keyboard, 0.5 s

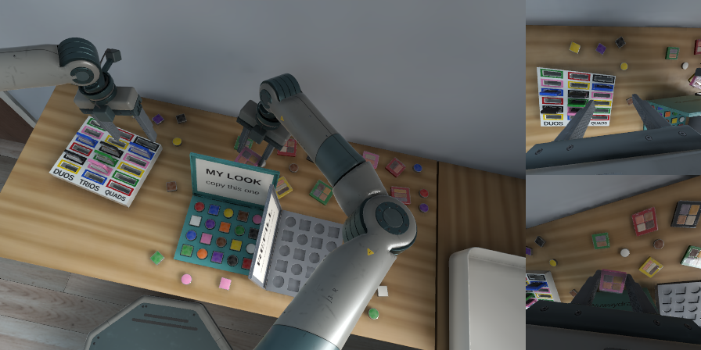R 34 868 410, -18 98 -9, 84 11 -54, 57. L -271 825 434, 16 98 -8, 98 -16 -10, 88. Camera 978, 7 93 37, 100 -7 0

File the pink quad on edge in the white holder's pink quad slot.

R> d3 r68 w1 i1 e19 j7 x11 L> d42 r36 s34 k9 q15 l7
